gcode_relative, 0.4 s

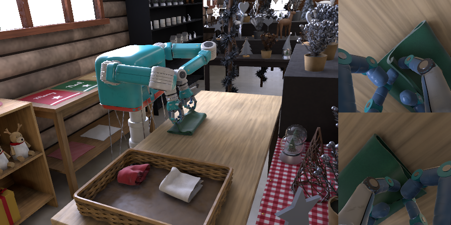R 314 -120 859, 24 -6 -97, -97 -3 -24, 0, tips 0 1 117, 19 0 91, 0 14 125, -19 0 91. L 305 104 858, 27 10 -96, 96 1 27, 4, tips 0 16 124, 19 0 91, 0 -2 119, -19 0 91. Base. Camera 818 -1377 1445, -38 85 -36, 92 38 -7

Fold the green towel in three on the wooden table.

T1 G91 G1 X-23.6 Y0.3 Z-14.9 A0.1 B3.5 C-0.4 S0.0
T2 G91 G1 X-24.2 Y0.5 Z-14.2 A-1.2 B4.4 C0.2 S2.1
